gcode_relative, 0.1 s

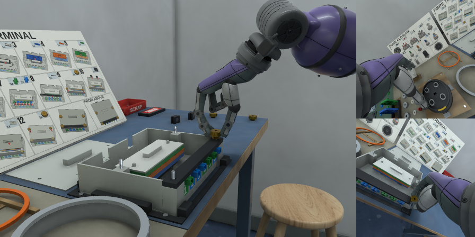R 336 -156 72, 0 1 -100, 100 -6 0, 16, tips 15 31 124, 24 61 125, 6 62 125, -11 43 56. L 411 353 255, 0 0 -100, -100 0 0, 96, tips 15 12 123, 21 -106 124, 4 -106 125, -13 -107 122. Base. Camera 156 400 245, 41 -88 -25, -91 -42 -1

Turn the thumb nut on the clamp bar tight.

T1 G91 G1 X-0.3 Y0.2 Z0.3 A0.3 B0.3 C0.8 S16.9
T1 M100 (thumb) 1.0 -1.1 0.0
